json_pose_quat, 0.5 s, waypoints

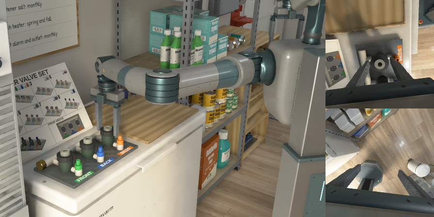R 504 -140 1162, 0 0 -100, 0 -100 0, 128. L 166 744 929, 0 0 -100, -71 -71 0, 70. Base. Camera -1382 915 1691, 89 -22 -40, -23 -97 4
{"right": {"position": [0.504, -0.140, 1.162], "rotation": [0.001, 1.000, -0.001, -0.001], "gripper": 0.128}, "left": {"position": [0.166, 0.744, 0.929], "rotation": [0.001, 0.924, -0.382, 0.001], "gripper": 0.070}, "base": [0.000, 0.000, 0.000]}

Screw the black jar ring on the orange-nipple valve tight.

{"right": {"rotation": [0.000, 1.000, 0.000, -0.001]}, "left": {"position": [0.166, 0.745, 0.928], "rotation": [0.001, 0.980, 0.197, 0.000]}}
